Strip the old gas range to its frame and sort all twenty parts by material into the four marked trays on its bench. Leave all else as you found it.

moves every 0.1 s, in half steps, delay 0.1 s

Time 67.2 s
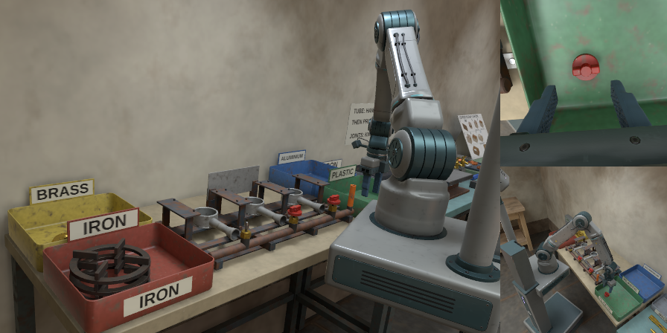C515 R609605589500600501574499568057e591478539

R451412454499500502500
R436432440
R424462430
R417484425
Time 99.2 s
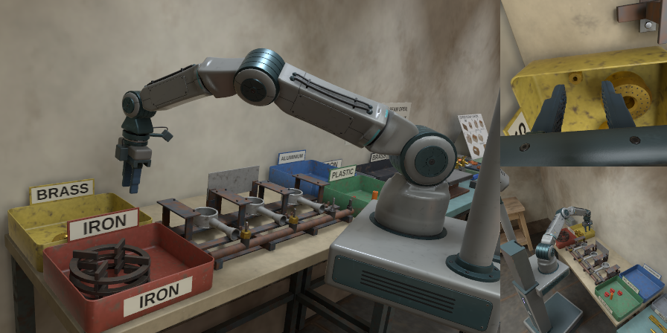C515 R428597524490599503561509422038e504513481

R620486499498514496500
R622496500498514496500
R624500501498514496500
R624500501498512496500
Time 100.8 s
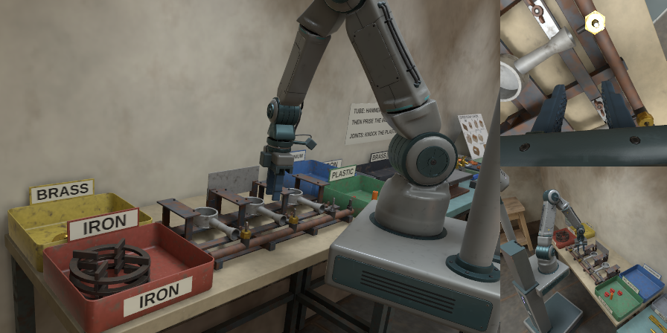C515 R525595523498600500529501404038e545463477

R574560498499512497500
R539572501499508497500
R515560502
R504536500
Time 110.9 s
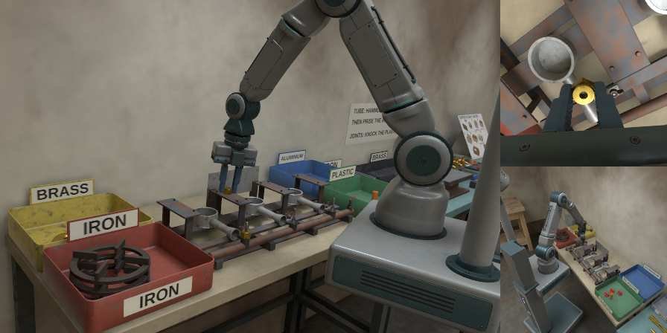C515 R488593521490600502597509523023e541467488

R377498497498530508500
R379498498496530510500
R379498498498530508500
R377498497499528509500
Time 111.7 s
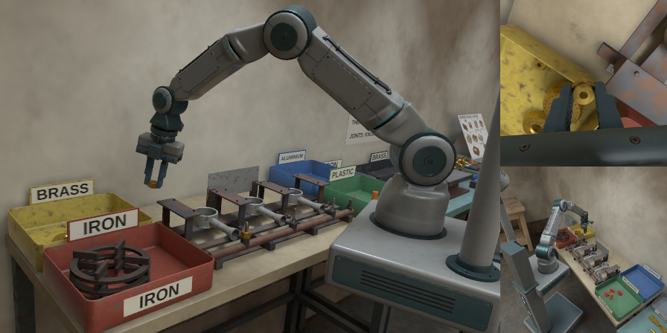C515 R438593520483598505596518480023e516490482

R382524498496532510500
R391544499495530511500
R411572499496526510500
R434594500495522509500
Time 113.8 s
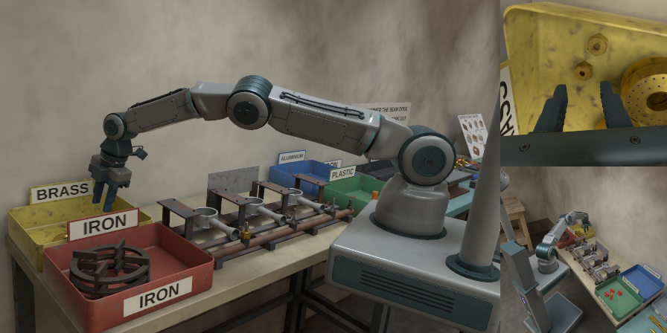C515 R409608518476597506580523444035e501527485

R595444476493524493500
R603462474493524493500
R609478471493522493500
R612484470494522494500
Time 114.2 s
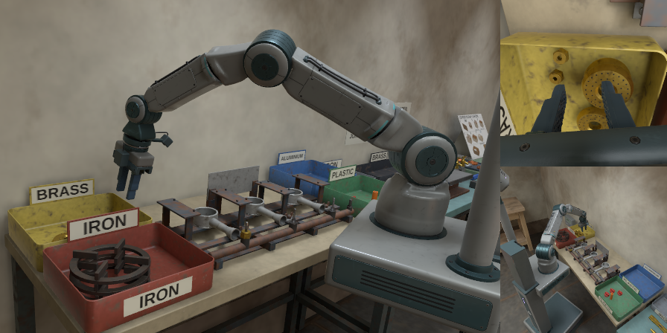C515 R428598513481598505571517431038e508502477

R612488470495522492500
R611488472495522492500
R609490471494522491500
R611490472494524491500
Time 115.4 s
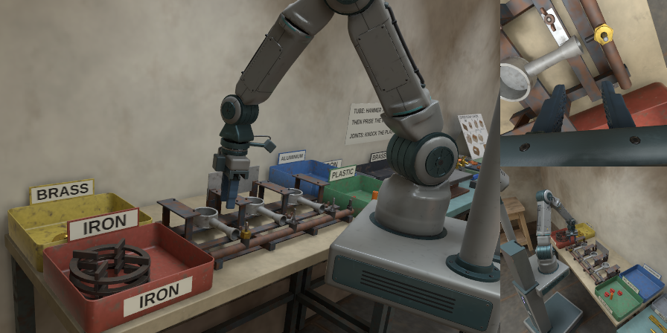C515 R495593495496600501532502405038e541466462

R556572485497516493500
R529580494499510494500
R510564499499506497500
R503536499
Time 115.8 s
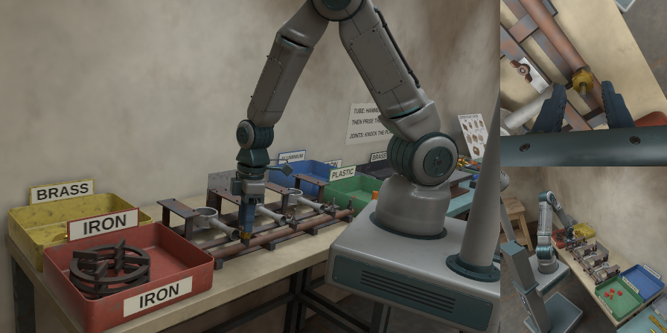C515 R505607492501600500522500402038e536469464

R500512500
hold
hold
R500500500
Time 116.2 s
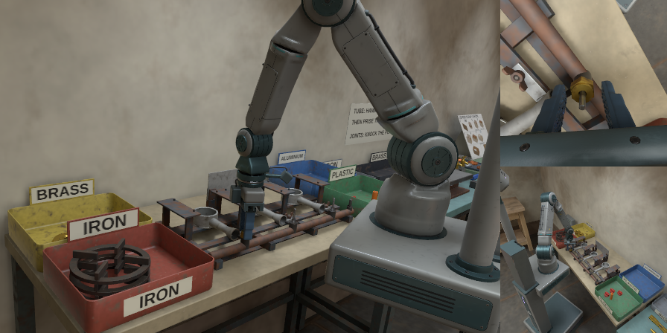C515 R505610492500600500521500402038e533472466

hold
R500500500500500500462
hold
hold
hold
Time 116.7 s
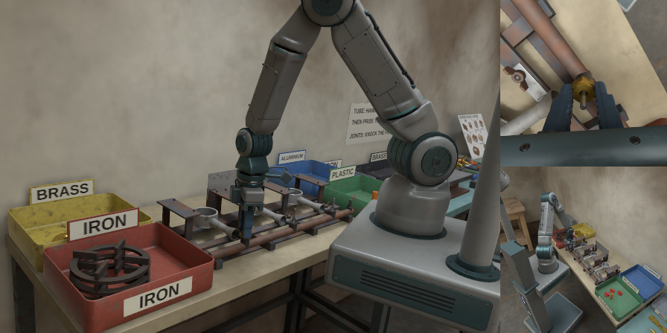C515 R505610492500600500521500402023e533472466

R501500498500478500500
R501500498500438500500
R501500498500404500500
R501500498501392498500
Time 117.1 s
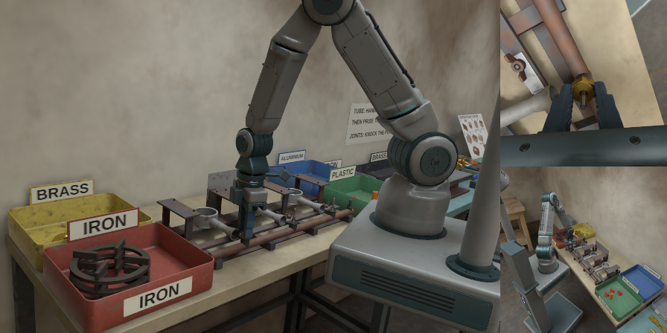C515 R505610492500600500546500411023e533471468

R500500500501392498500
R500500500501394498500
R500500500500394500500
R500500500500394500500
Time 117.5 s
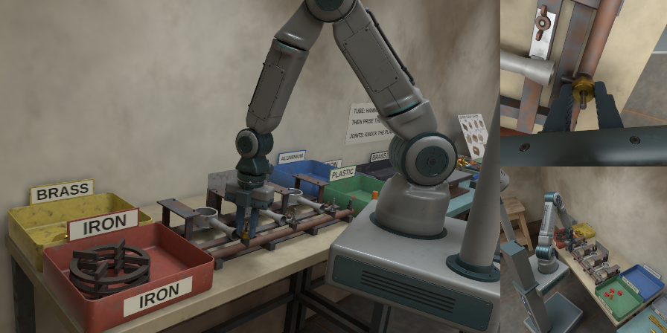C515 R505610492500600500594500467023e535470474

R498500499501394498500
R498500499501394498500
R497500501501402498500
R497502501500418500500
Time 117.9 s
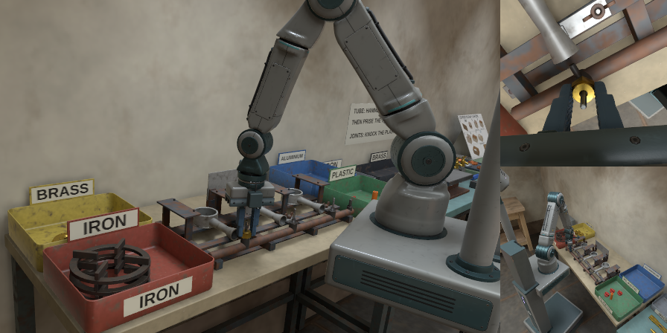C515 R505610492500600500592500540023e537469481

R497502501500444500515
R496502500500472500500
hold
hold
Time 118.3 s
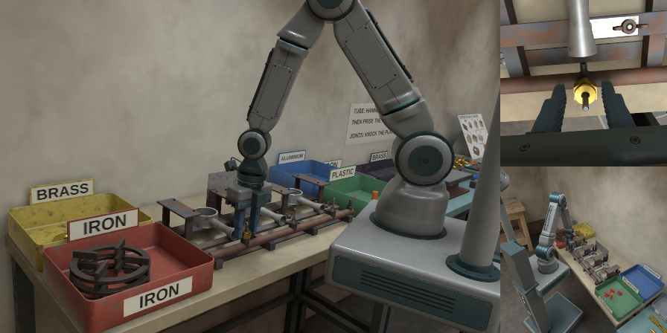C515 R505610492500600500573500568038e537469485

R500498496
R498498485
R490498489
R478500512
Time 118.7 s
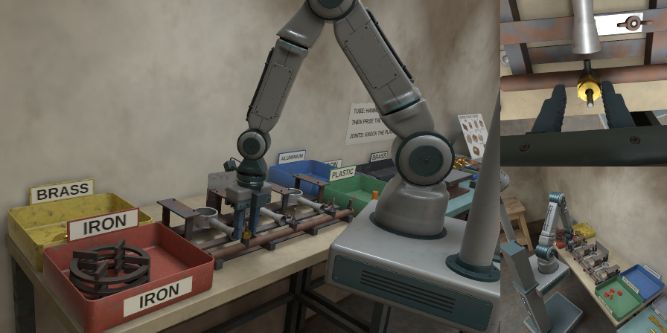C515 R505610490500600500573500568039e537469484

R462500519
R453500511
R455498486
R470500465
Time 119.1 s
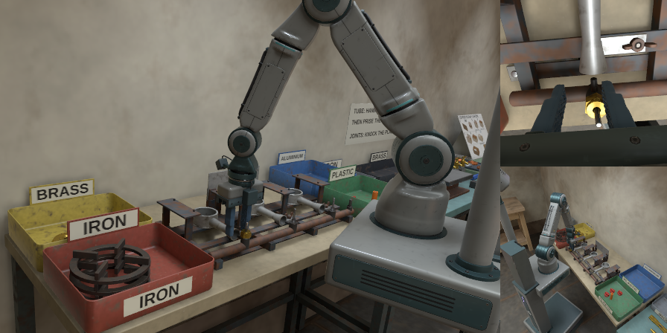C515 R498610493500600500573500568038e535471485

R497498456
R526500450
R547500458
R548498483
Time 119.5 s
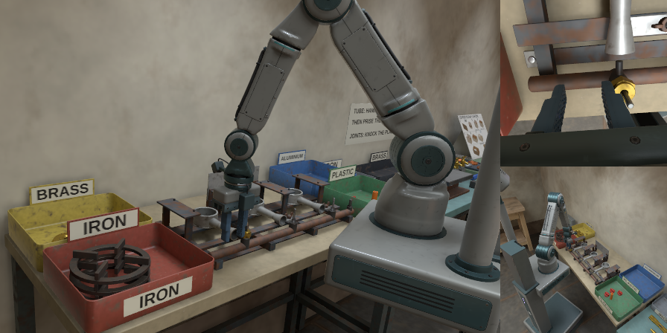C515 R499610484500600500573500568038e534471479

R540498511
R528498531
R503500544
R474500554
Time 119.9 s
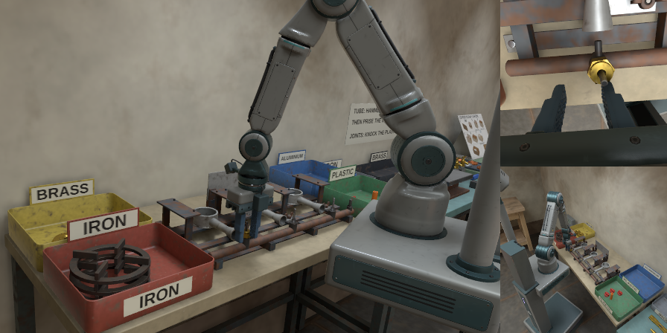C515 R506609486500600500573500568038e537468480

R449500548
R444500519
R455500486
R468498464
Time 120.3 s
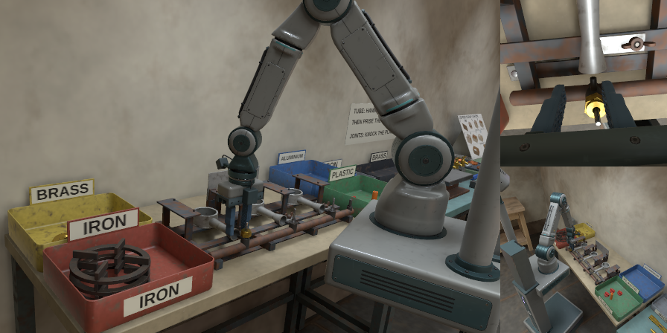C515 R498609493500600500574500568038e536470485

R495498455
R524498449
R548500457
R554500481
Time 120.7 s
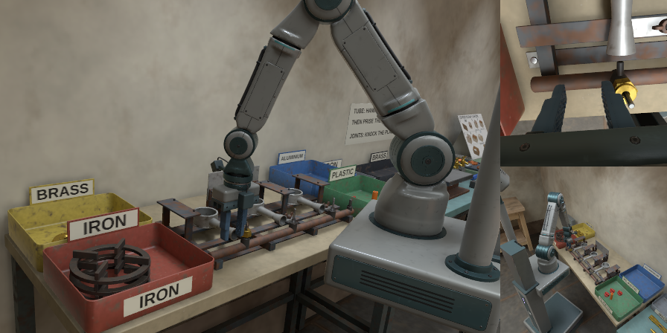C515 R498609484499600500573500568038e535470479

R541500509
R526498530
R502498543
R474498554
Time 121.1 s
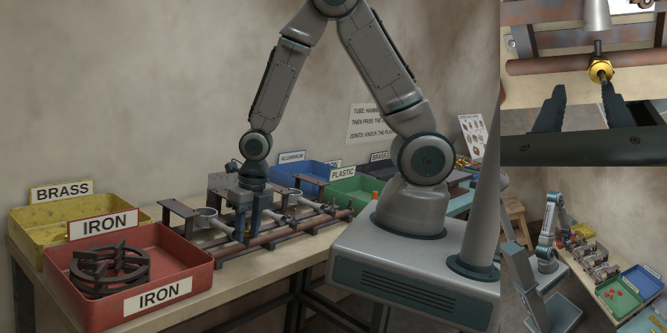C515 R506609486500600500573500568038e538468480

R449500548
R444500519
R452500487
R468500464
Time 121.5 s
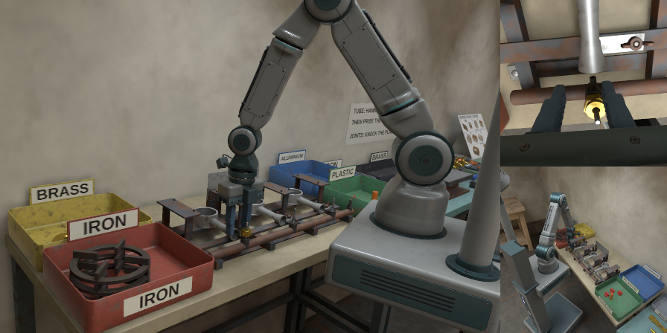C515 R498609494500600500574500568038e536470485

R494500456
R526500450
R547500458
R550500484
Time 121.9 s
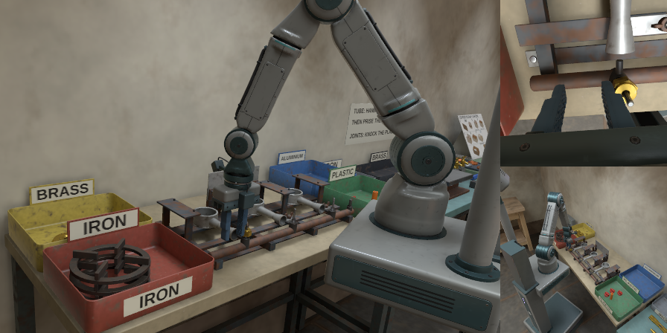C515 R499609484500600500573500568038e535470479

R540500511
R526500530
R505500538
R484500542
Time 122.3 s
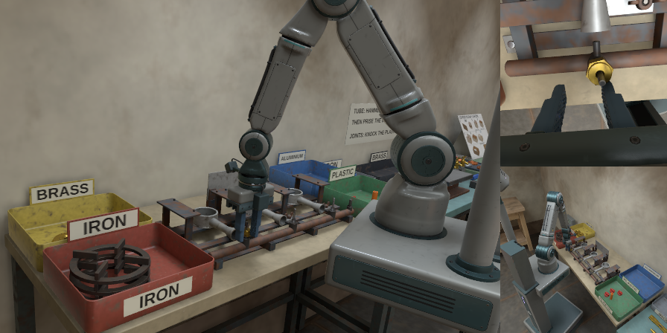C515 R506609486500600500573500568038e538468480

R477500533
R494500517
R509500505
R511498502500500500500
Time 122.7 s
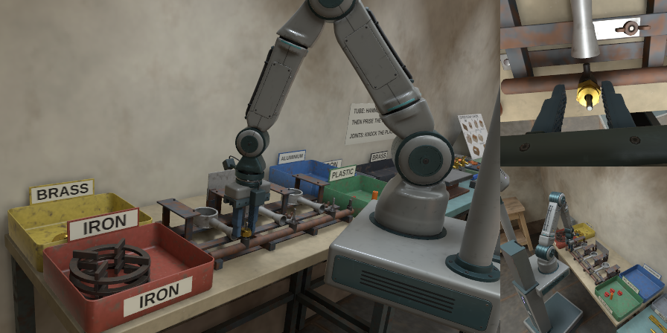C515 R504609492500600500574500568038e538469484

hold
hold
hold
R500500500500524500500
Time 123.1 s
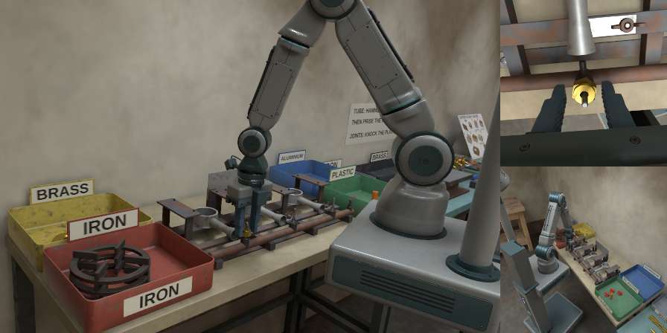C515 R505609492500600500574500568038e538468484

R500500500500542500462
R500500500500536500500
R498500499
hold
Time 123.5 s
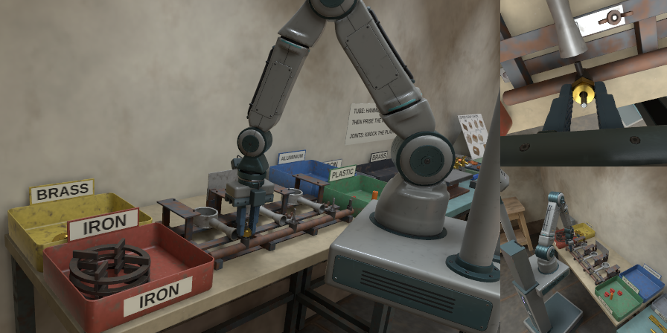C515 R505609492500600500586500551023e538468482

hold
R498492499
R498486499
R498488499
R500494500
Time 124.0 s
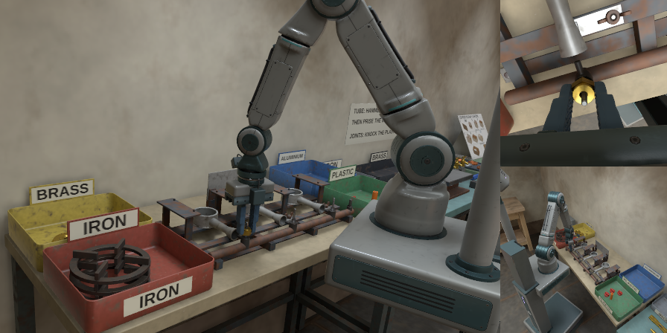C515 R505608492501600500586499551023e539468482

hold
hold
R500470500
R497444501500502500500
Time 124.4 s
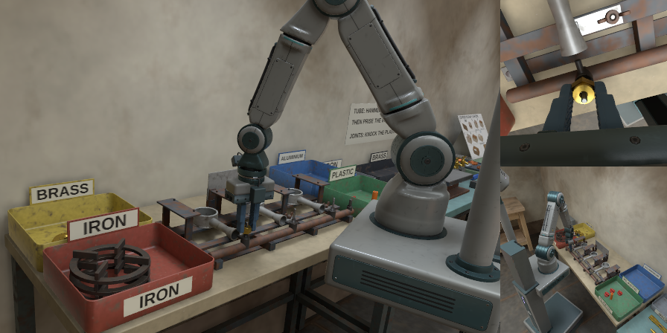C515 R505607492500600500586500551023e539467482

R485436502500508504500
R466450505500514507500
R432470512502520508500
R402484517503526511500
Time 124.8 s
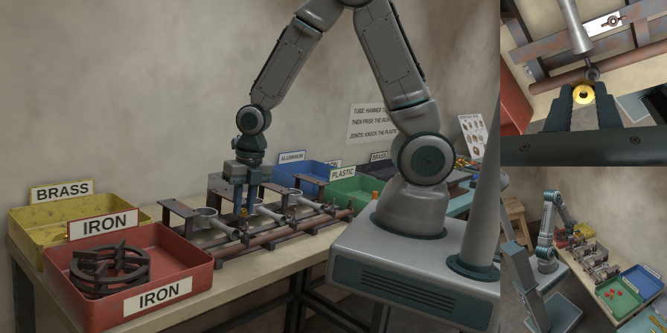C515 R500595493497600500589502545023e547462479

R384496520502530513500
R380500523499528513500
R381502521499526513500
R380502523499526513500
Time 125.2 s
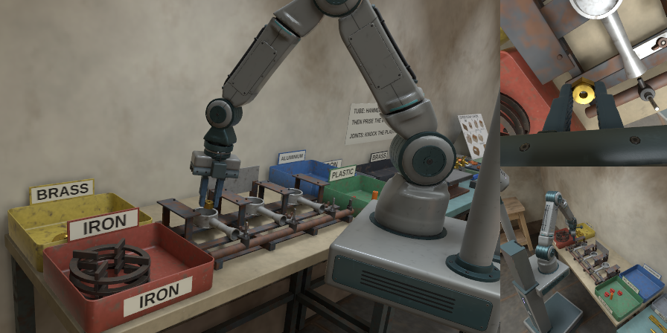C515 R477594497490599502596509527023e539467478

R379504522499526513500
R380504520499526513500
R380504520499526513500
R380502520499526513500
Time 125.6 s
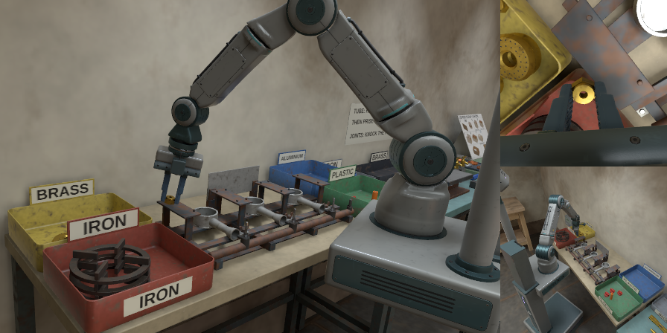C515 R453595501482598504598518509023e527477478

R380502520497524512500
R379504522496524514500
R379504522496526514500
R381506521495526516500
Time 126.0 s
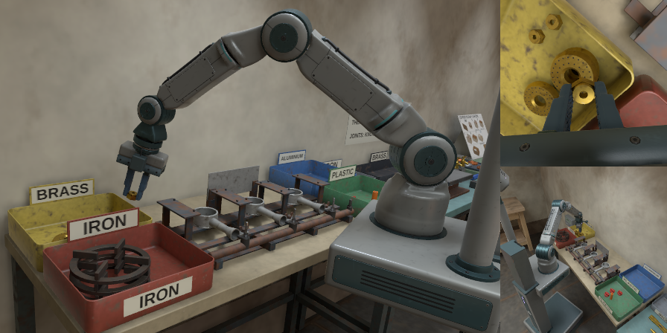C515 R429596505475597505596526491023e516490478

R382516519495526516500
R387530520495526516500
R398554517494524513500
R414576513494520513500
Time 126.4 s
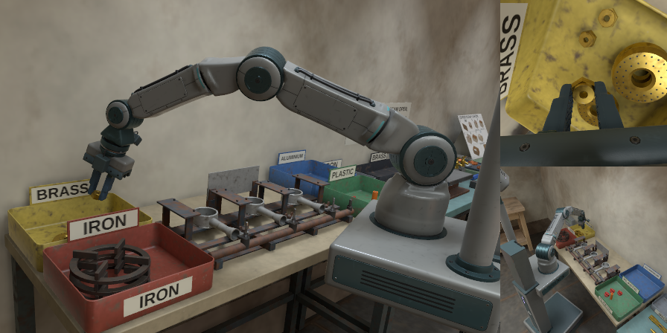C515 R405600509467594507590533472023e505511480

R444592510495516511500
R470594507496512510500
R489568503
R496538502499502502512
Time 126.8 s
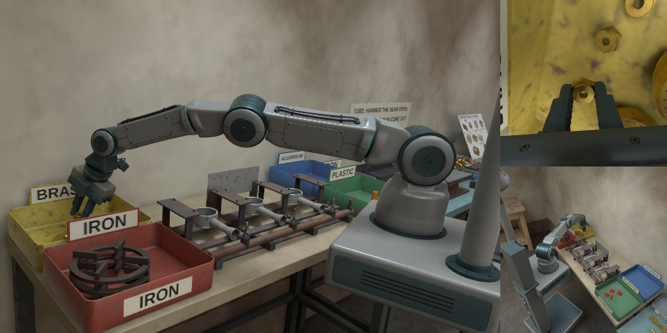C515 R395618511462592508584538462023e500537484

R499512502
hold
hold
hold
hold
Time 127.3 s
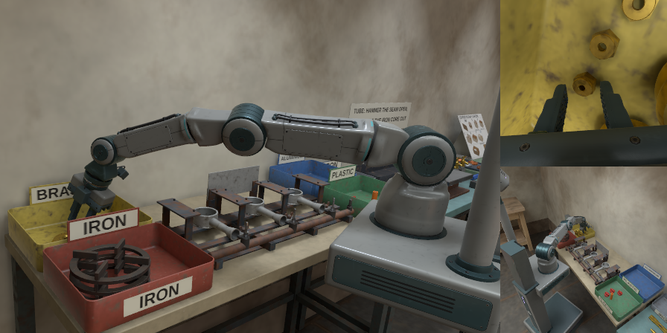C515 R395621511462592508584538462035e499542485

hold
R510476499
R521452501
R539432512498504496500
R559436529495510492500
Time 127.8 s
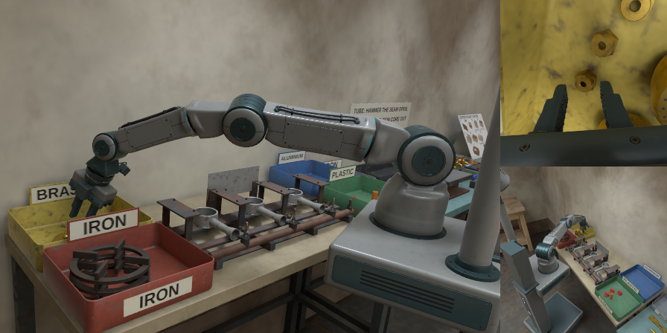C515 R397616511462592508584538462035e500534484

R577442547493512489500
R589450554493512489493
R595458559493510489500
R595462559495510490500
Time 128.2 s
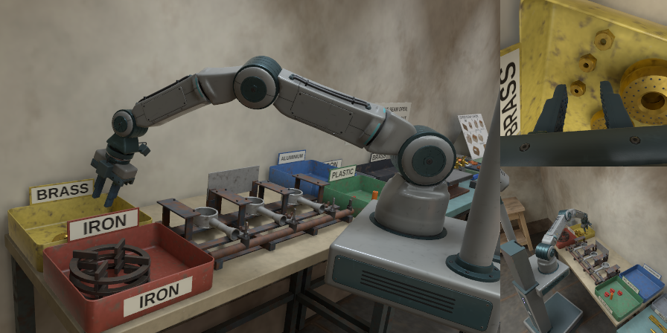C515 R411605519468594507583531455028e505513486

R597464560495510490500
R597466560495512490500
R597466560496512488500
R595466559496510488500
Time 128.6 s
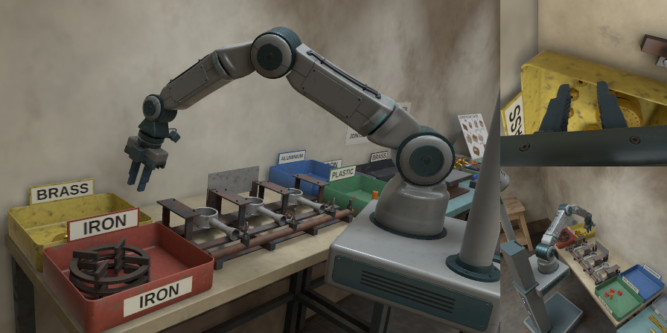C515 R430597531474597505582524447028e513498491

R597466560495510490500
R597466560496510491500
R597464560496510491500
R596464557497510489500
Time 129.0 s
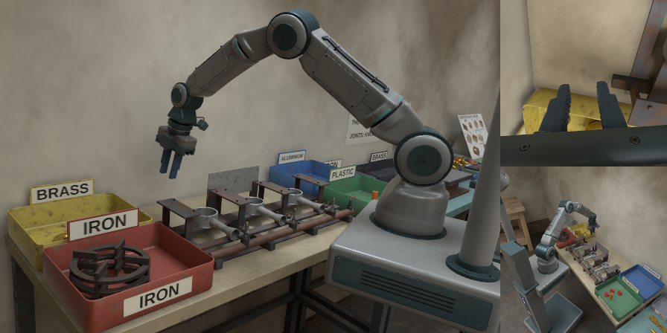C515 R450590543481598504579517441028e522487496

R595466559496512488500
R595466559496512488500
R597468560497512489500
R600472559497510489500
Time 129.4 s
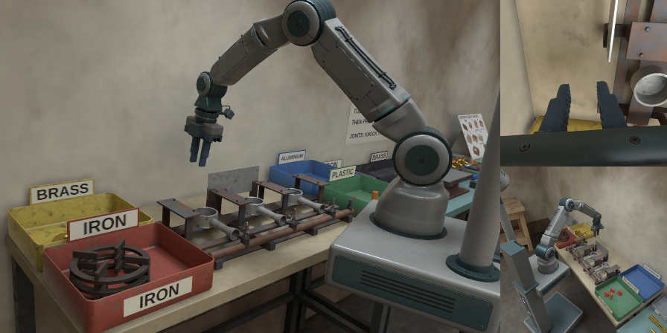C515 R469583554489599502575510435028e530480500

R598484558497512489500
R593498555496512488500
R570522543497510489500
R543538526498508492500
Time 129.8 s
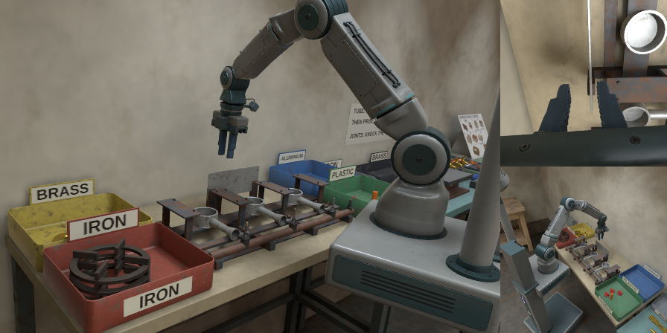C515 R489580566496600501570503429028e536476504

R519532512
hold
hold
R500500500
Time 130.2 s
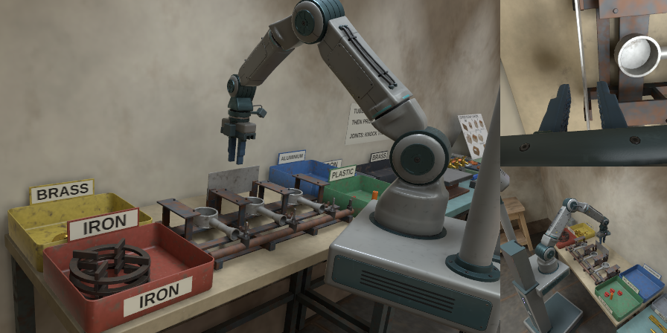C515 R495585570500600500568500426028e535479507

hold
R500508500
R500518500
R500532500
